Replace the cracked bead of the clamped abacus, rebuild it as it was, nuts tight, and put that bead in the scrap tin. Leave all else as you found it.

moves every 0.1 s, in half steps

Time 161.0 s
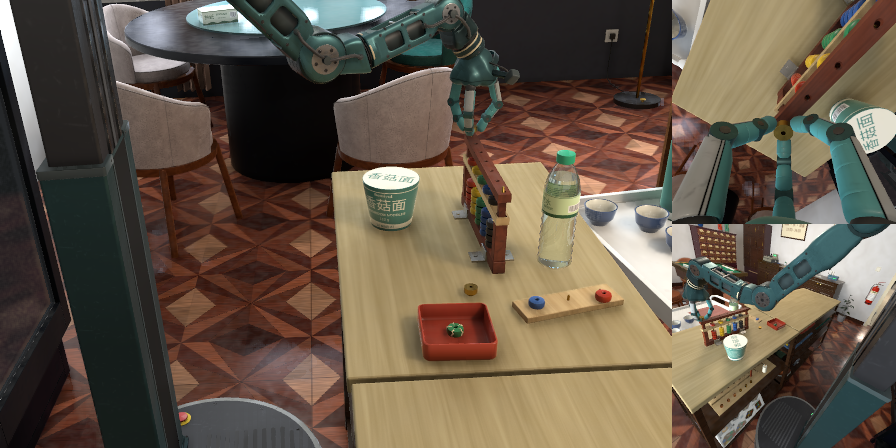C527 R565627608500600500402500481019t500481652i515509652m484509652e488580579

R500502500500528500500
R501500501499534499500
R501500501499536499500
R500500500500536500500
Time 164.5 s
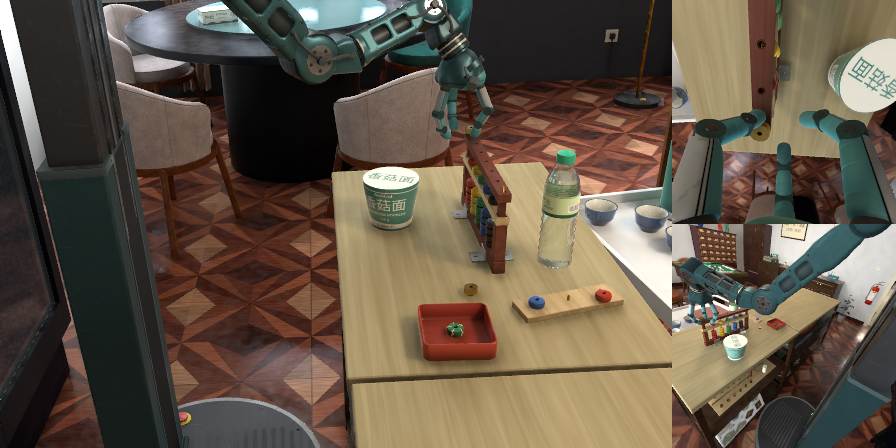C527 R557628607500600500408500539045t500467653i526515653m475515653e485581582

R468502530t500507498
R489500545t500507498
R516500549
R537500528
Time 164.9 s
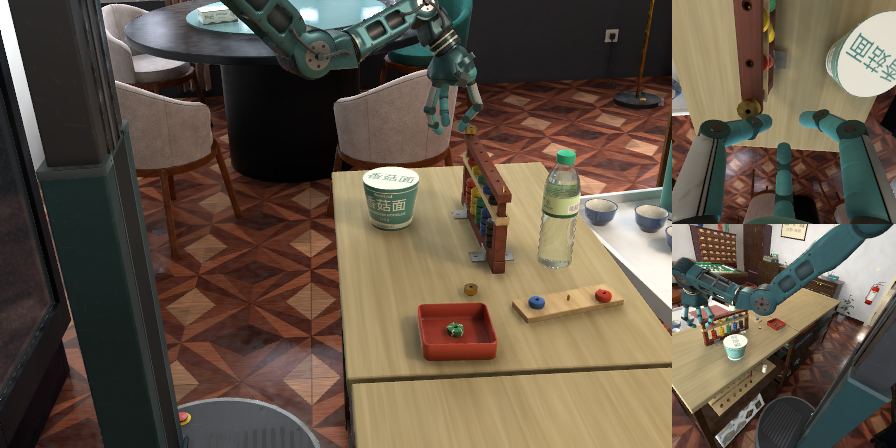C527 R556627615500600500408500539039t500475651i526515653m475515653e484580586

R545502500t500498501
R534500472t500496502
R513500453t500493503
R484500451t500493502
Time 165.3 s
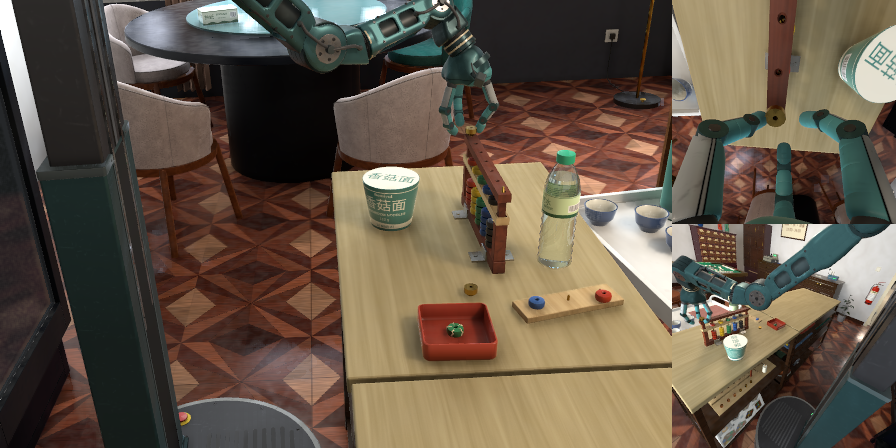C527 R562627611500600500408500538044t500467654i526515653m475515653e488577586

R458502460
R452500494
R459500527t500505499
R486502548t500506499
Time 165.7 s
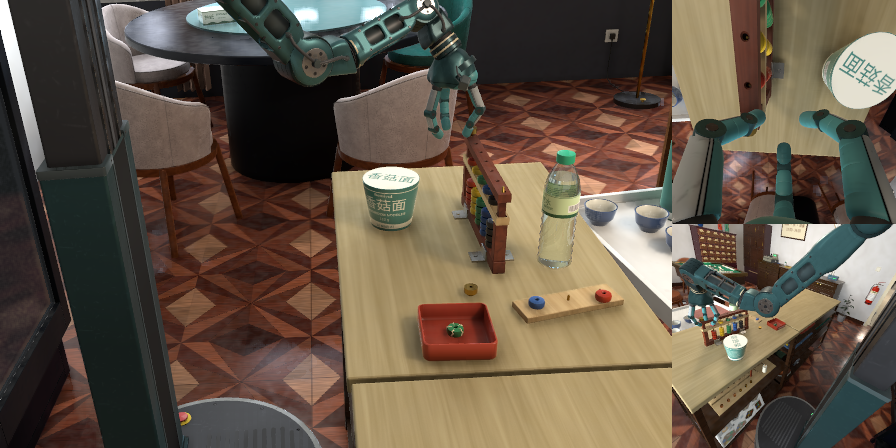C527 R553627609500600499408500540044t500468653i526515653m475515653e483582583

R514500551t500506499
R540500534
R547502504t500498500
R534502472t500497500
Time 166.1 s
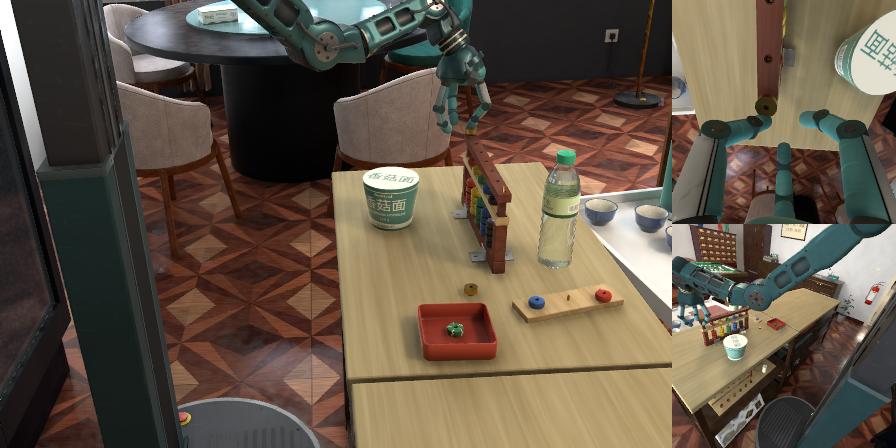C527 R560628615500600500408500539040t500474651i526515653m475515653e487576587

R511500452t500495501
R483500452
R458502466
R452500497
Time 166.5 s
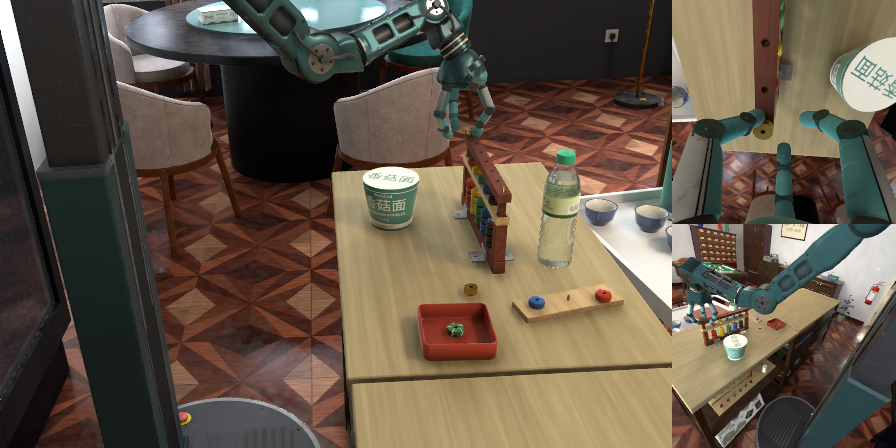C527 R558627607500600500408500539046t500465654i526515653m475515653e485580583

R459500527t500506499
R485500547t500507498
R514500551t500506498
R540500534
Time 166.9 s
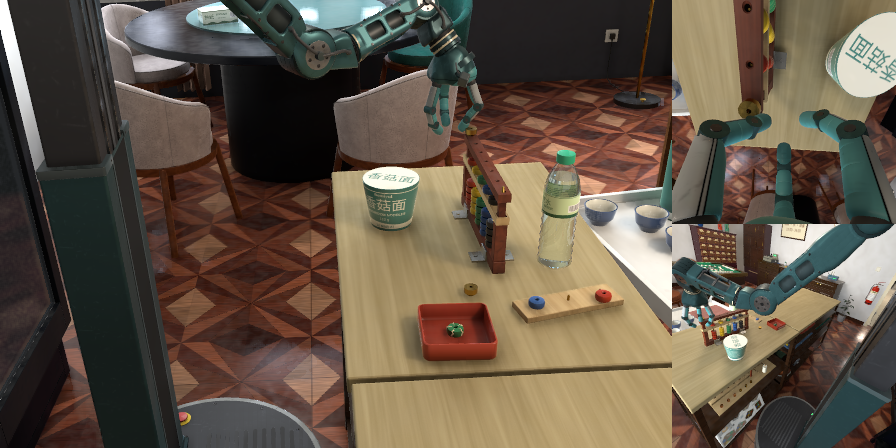C527 R556627615500600500408500539040t500474651i526515653m475515653e484580586

R545502503t500498501
R532500470t500497501
R510500453t500496502
R482500451t500495502
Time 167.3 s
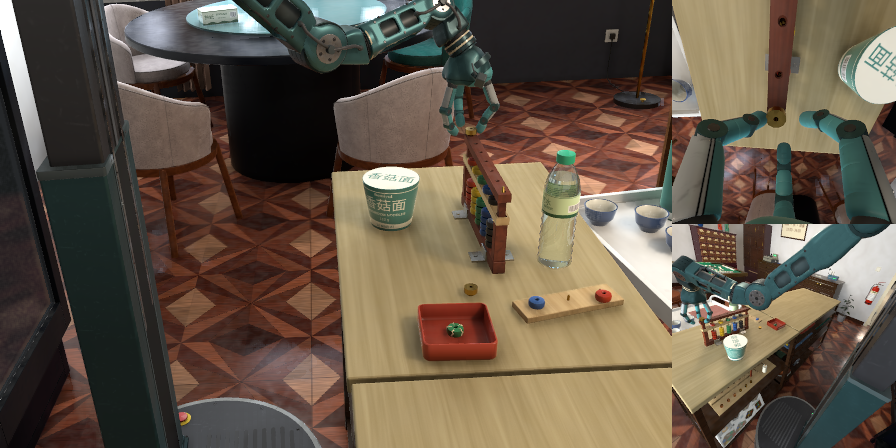C527 R562627611500600500408500538044t500468653i526515653m475515653e488577585

R459502459
R460500469
R482500476t500505499
R530502501t500502499
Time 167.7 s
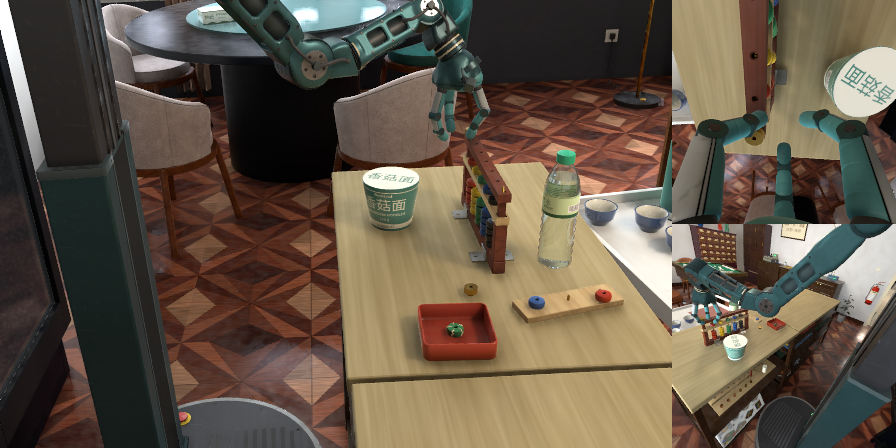C527 R556627604500600500408500539043t500470653i526515653m475515653e483583581

R564502527
R555500527
hold
hold
